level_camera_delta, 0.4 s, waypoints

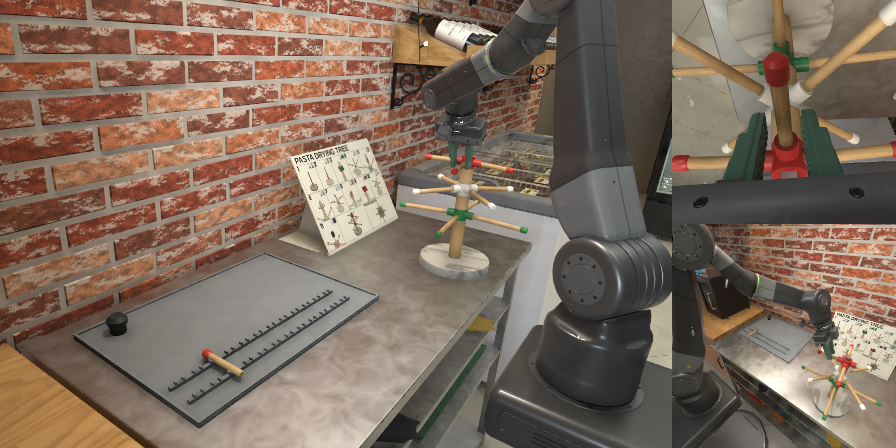R 325 270 1196, 22 91 36, -86 0 51, 26. Base. Camera 577, 2 35 94, 100 -5 0

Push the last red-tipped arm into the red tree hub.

R478469470498508497500 B500500500
